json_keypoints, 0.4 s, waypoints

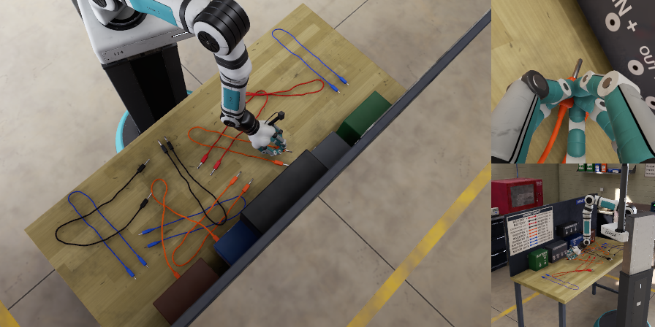R 485 356 49, 43 56 -70, 61 -76 -22, 5, tips 0 -8 143, 9 -2 144, 5 7 143, -5 14 146, -12 -9 146. Base. Camera 868 15 1351, -27 15 -95, 37 93 4
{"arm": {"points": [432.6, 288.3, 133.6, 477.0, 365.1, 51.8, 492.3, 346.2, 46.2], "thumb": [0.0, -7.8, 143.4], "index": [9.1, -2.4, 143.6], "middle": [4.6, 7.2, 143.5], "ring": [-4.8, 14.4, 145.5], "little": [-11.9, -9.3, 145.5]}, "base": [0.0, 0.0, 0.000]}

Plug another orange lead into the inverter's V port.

{"arm": {"points": [416.8, 219.8, 162.1, 467.4, 293.1, 81.1, 478.8, 277.4, 76.5], "thumb": [0.0, 2.4, 136.4], "index": [-7.3, 2.7, 131.5], "middle": [-4.9, -7.2, 131.4], "ring": [4.9, -6.8, 130.8], "little": [7.4, 3.7, 131.3]}, "base": [0.1, 0.1, 0.000]}
